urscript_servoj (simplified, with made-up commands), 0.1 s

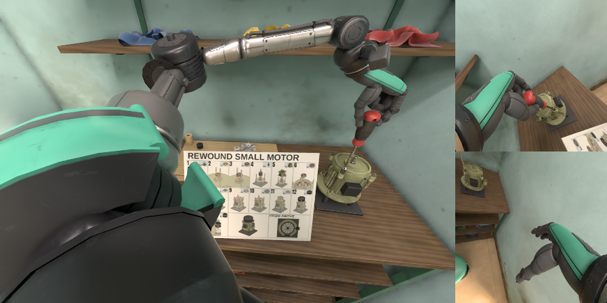R joints 113 105 -59 127 -72 99 -161, 259 -376 481, 0 0 -100, 99 14 0, 96, tips 15 -12 123, 21 106 124, 4 106 125, -13 107 122, -28 104 102. L joints 115 58 -101 96 104 -53 -3, 541 182 386, 12 -6 -99, -75 65 -13, 14, tips 15 -27 124, 15 -67 125, 7 -45 63, -10 -43 56, -22 -42 51. Torso joints 416. Base. Head 57 39. Camera 49 72 587, 42 65 -63, 84 -55 -1
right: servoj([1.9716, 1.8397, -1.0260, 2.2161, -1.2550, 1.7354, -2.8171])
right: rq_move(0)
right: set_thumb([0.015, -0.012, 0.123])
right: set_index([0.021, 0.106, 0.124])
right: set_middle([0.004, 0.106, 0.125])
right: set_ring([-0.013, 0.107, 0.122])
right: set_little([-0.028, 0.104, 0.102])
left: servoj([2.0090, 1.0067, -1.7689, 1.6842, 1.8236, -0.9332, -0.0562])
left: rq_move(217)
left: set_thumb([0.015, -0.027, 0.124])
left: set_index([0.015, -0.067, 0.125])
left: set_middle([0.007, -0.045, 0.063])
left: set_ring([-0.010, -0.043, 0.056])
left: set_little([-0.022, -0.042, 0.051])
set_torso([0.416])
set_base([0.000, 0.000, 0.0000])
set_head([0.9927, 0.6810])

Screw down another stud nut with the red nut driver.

right: servoj([1.9717, 1.8390, -1.0253, 2.2143, -1.2547, 1.7366, -2.8179])
left: servoj([1.8313, 0.8948, -1.5540, 1.4208, 2.0870, -1.1898, -0.7003])
left: rq_move(255)
left: set_thumb([0.019, -0.064, 0.108])
left: set_index([0.022, -0.029, 0.108])
set_base([0.000, 0.000, 0.0001])
set_head([0.9915, 0.6810])
